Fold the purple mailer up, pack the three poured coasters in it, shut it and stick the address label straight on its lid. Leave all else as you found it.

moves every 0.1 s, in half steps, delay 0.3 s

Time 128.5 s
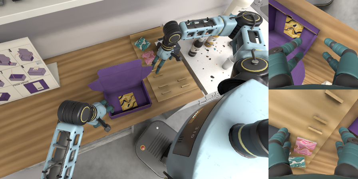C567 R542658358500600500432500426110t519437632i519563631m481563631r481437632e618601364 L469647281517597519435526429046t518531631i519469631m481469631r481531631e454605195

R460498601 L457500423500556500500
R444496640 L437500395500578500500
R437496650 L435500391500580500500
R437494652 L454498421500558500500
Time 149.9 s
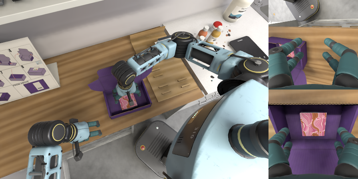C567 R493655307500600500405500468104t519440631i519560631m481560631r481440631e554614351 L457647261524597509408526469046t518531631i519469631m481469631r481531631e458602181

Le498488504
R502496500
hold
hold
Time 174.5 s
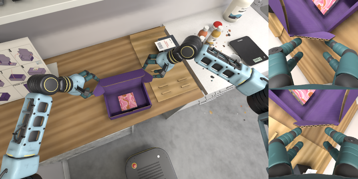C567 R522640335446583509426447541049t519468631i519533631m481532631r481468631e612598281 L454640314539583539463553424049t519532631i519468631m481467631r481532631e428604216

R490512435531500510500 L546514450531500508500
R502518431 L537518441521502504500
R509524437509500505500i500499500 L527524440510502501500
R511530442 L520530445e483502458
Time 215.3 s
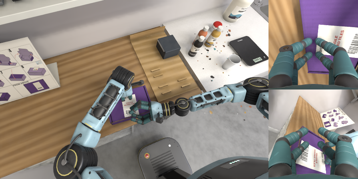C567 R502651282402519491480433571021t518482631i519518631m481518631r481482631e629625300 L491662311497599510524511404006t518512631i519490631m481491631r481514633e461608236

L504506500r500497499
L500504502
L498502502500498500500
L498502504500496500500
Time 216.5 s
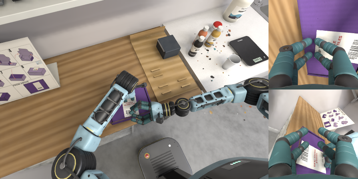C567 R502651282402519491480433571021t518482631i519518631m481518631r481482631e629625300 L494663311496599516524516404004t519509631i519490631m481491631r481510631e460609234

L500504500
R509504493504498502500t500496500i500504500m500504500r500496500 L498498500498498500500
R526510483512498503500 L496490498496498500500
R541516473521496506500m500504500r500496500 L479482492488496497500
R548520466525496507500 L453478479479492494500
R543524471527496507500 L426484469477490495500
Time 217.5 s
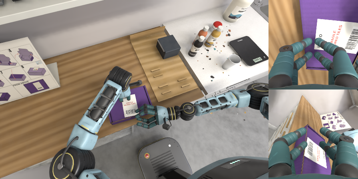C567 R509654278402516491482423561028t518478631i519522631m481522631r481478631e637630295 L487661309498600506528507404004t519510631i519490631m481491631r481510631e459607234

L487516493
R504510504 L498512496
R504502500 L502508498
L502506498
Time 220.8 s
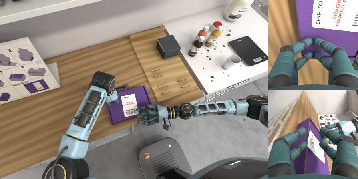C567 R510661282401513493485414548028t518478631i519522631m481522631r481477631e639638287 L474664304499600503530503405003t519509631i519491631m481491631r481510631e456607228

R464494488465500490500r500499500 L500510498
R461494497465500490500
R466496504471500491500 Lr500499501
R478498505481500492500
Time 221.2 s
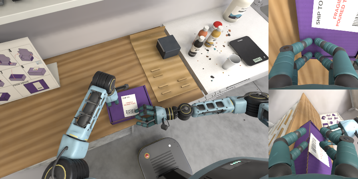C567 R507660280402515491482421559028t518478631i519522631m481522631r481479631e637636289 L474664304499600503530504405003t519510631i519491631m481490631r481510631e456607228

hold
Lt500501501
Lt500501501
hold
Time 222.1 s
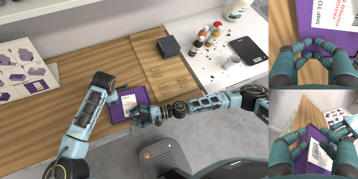C567 R502660280403519488478433571028t518478631i519522631m481522631r481477631e629631295 L474664304499600503530503405004t519510631i519490631m481490631r481509631e456607228

R497498506 Lt500502501r500501500
R499498506
R499500506 Lm500501500
R499500506
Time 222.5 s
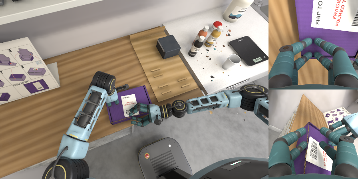C567 R501660281403519488478433571028t518478631i519522631m481522631r481477631e629631295 L474664304499600503530503405004t519510631i519490631m481490631r481509631e456607228

R498500504 Li500500501r500501501
hold
hold
R498500502
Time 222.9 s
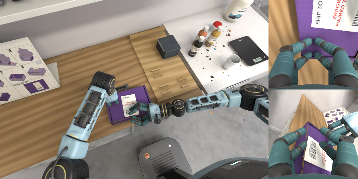C567 R501660282403519488478433571028t518478631i519522631m481522631r481477631e628631296 L474664304499600503530503405004t519510631i519490631m481490631r481510631e456607228

R498500504r500501500
R498500504 Lm500499500
R498498504
R498496504r500502500
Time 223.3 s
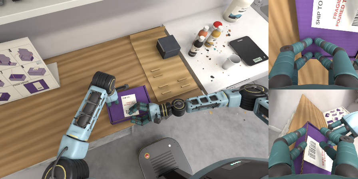C567 R501660282403519488478433571028t518478631i519522631m481522631r481477631e628631296 L474664304499600504530504405003t519510631i519490631m481491631r481510631e456607228

R498494504
R498492504r500503500
R498492504r500504500
R498492504r500505499
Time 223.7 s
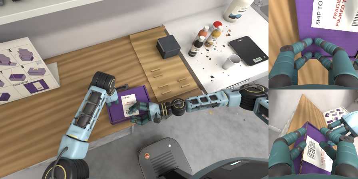C567 R501659283403519488478433571028t518478631i519522631m481522631r481475631e628630296 L474664304499600504530504405003t519510631i519490631m481490631r481510631e456607228

R500492504r500505499 Li500499500
R500494502
Rr500503499
hold
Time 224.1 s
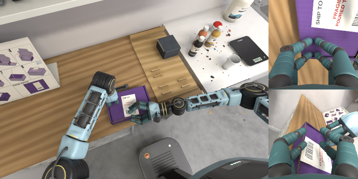C567 R500658283403519488478433571028t518478631i519522631m481522631r481477632e628629297 L474664304499600504530504405003t519510631i519490631m481490631r481510631e456607228

Rr500499500
Rr500498500 Lr500502501
hold
R499496494500504496500
R498494486498512486500r500499500
R498496480497520474500 Li500501500
R498502480498526466500e443408549 Li500501500
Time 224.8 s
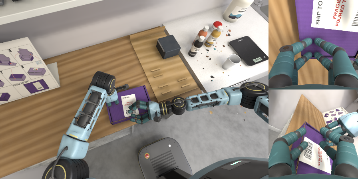C567 R500658284403519488478433571028t518478631i519522631m481522631r481479631e628629297 L474664304499600503530503405003t519510631i519490631m481490631r481509631e456607228

R496510482499530460500e431406542 Li500501500
R496516486499530460500e421414529 Li500501500
R495518493501528460500e419428516 Li500501500
R494516499501526462500e424436507 Li500501500
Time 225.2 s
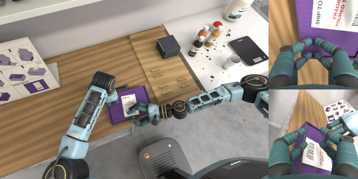C567 R500657281405530497478436574028t518478631i519522631m481522631r481478631e623620303 L474664304499600503530503405003t519510631i519490631m481490631r481509631e456607228

R492510501502520468500 Li500500499
R495506505502514480500 Li500499500
R497502508 Li500499500r500503501
R497500510 Li500500501
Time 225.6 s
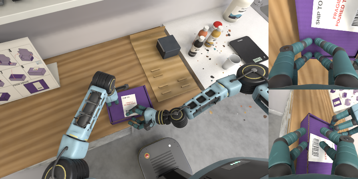C567 R499660280414550513477441577028t518478631i519522631m481522631r481478631e610608306 L474664304499600503530503405003t519510631i519490631m481490631r481510631e456607228

Lm500501500
R498500504
R498500504
hold
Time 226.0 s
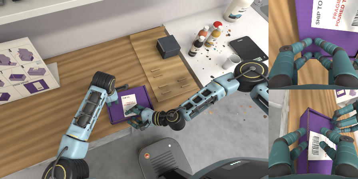C567 R498661282420557518476442578028t518478631i519522631m481522631r481478631e606604306 L474664304499600503530503405004t519510631i519490631m481490631r481509631e456607228

hold
hold
R504498498506500501500
R505494495510500503500r500501501
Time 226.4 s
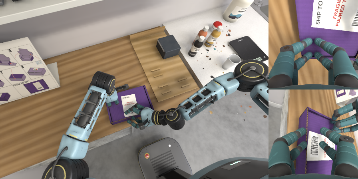C567 R498661282420557518476442578028t518478631i519522631m481522631r481477631e606604306 L474664304499600504530504405003t519510631i519490631m481491631r481510631e456607228

R505494495515500504500
R502496498513500505500r500501500
R500498502 Li500499500
hold
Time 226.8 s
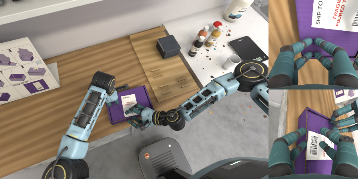C567 R499661282420556520477439576028t518478631i519522631m481522631r481477631e606604306 L474664304499600504530504405003t519510631i519490631m481491631r481510631e456607228

R500500502502500500500
R500500502
hold
hold
Lm500499501r500503502
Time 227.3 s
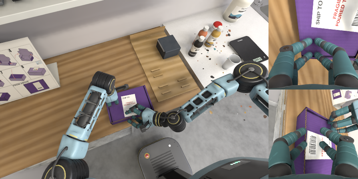C567 R499660282419554523478435573028t518478631i519522631m481522631r481477631e606605306 L474664304499600503530503405003t519510631i519490631m481491631r481510631e456607228

hold
R500500502
Lm500499500
Rr500502500
hold
Li500501500
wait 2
Rr500503499
R498500504 Lr500504501
hold
R498498504r500504499
Lt500503501
R498496504 Lr500504502
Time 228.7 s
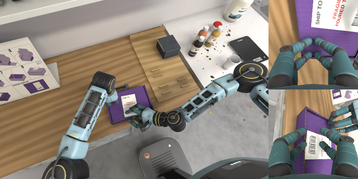C567 R499660283419554523477435573028t518478631i519522631m481522631r481476631e606605306 L474664304499600503530504405003t519510631i519490631m481490631r481509631e456607228

Rr500506499
Lm500500501
R500498502
Rr500508499
Rr500509499
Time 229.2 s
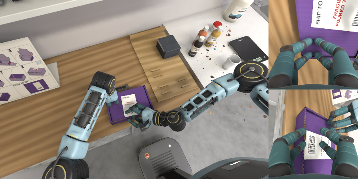C567 R499660283419554523477436573028t518478631i519522631m481522631r481474631e606605306 L474664304499600503530504405003t519510631i519490631m481490631r481510631e456607228

Rr500510498
R498498502 Li500499500m500499500
R498496502r500510498
R498492502r500511497
R498490502
Rr500511497
Rr500507498
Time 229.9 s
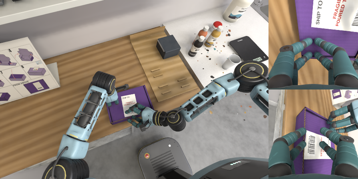C567 R499660283419554523477436573028t518478631i519522631m481522631r481475632e606604306 L474664304499600503530504405003t519510631i519490631m481490631r481510631e456607228

R500496502
hold
hold
hold
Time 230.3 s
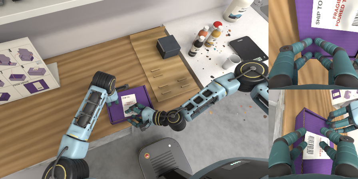C567 R498659283419554523477436573028t518478631i519522631m481522631r481477631e606604306 L474664304499600503530503405003t519510631i519490631m481490631r481510631e456607228

R503492490e496492500 L502500498t500496500i500505500m500505500r500496500
R511490477504500496500t500501500i500499500m500499500r500505499e492486501 L506492499r500495500
R542504463513502476500t500504499i500492498m500492498r500508498e478466501 L520486500t500495500
R575524455525504453500t500509497i500485495m500484495r500512496e461454497 L538480501t500496498i500506497m500506497r500493497
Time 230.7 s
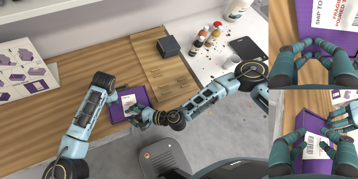C567 R498658283419554523478436573028t518478631i519522631m481522631r481477631e606604306 L474664304499600503530503405003t519510631i519490631m481490631r481510631e456607228

R600542456535504435500t500510497i500484495m500484495r500512496e444450488 L569482502t500487494i500519490m500519490r500481490
R606550461538506429500t500509497i500486495m500486495r500512496e435460481 L589488504t500480489i500530481m500530481r500470481
R594560481533506438500t500498502i500502502m500503502r500498502e441478479 L595500505t500479487i500531478m500531478r500469478
R573562501524504451500t500494503i500511504m500511504r500490504 L583506506i500531479m500531479
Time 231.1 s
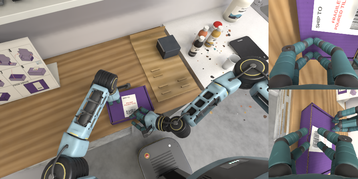C567 R506660278428563529469433568014t518483629i519514629m481514629r481487629e603600306 L477662305499600503530503405000t519506631i519494631m481494631r481506631e456607229

R543552521515504470500t500494503m500511504 L559514505t500480488
R517534528 L536518502
R505518522 L518518498t500486492i500523486m500523486r500477486
L509516493t500493496i500514492m500513492r500486492
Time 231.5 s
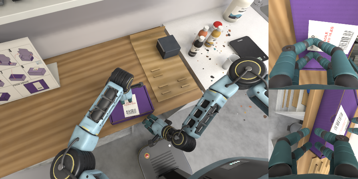C567 R521670276452576543448435556013t518484630i519512629m481513630r481487630e594595303 L492662306499600503530503405000t519504630i519495631m481495631r481505631e460608234

L506512485t500499499i500503498m500503498r500497498
L507514475t500500499i500502498m500502498r500498498
L510514463t500492496i500514492m500515492r500487493
Rm500502501 L510516452t500484491i500526484m500527484r500476485
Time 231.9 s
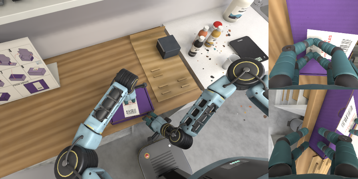C567 R522673280456577545446436555019t518482631i519518631m481517631r481482631e594596303 L495664306499600504530504405000t519505630i519495630m481494631r481504630e461610236

L510514444t500481489i500530480m500531480r500472481
L509514443i500530480m500531480r500472481
Rm500503501 L510514444
L510512446t500481489
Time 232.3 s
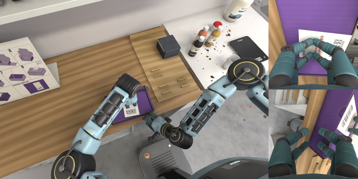C567 R522674280456577545446436556019t518482631i519518631m481516631r481482631e594596303 L496664301499600505530505405000t519504629i519494630m481493630r481504629e460610233

L508512451m500531480
Rm500504501 L509510457i500530480r500471480
L508510463t500482490r500471481
L505510471
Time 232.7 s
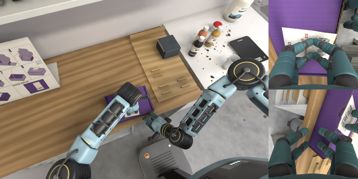C567 R522674280456577545446436556019t518482631i519518631m481516631r481482631e594596303 L498665292498600505530505405000t519504629i519495630m481494630r481504629e457611227

Lt500484492i500529483m500529483r500474484
Rm500505502 L503512488t500483491i500530481m500530481r500473482
Rm500506502 Lt500483490i500531480m500531480r500472481
Lt500482489i500532479m500532479r500471480
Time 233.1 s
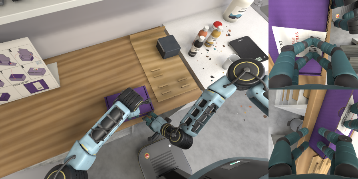C567 R522674280456577546446436556019t518482631i519518631m481516630r481482631e594596303 L499664288499600505530505405000t519503629i519493630m481494630r481503630e455611223

hold
Rm500507502
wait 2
L502502496e500494504
R502494500t500494500i500506500m500514501r500494500 L502492496i500531480m500531479r500472480
R517468492t500486500i500513500m500524500r500487500 L502474496t500494495i500519489m500518488r500484489
R533438488m500526499 L500458498t500515501i500492499m500491499r500511499
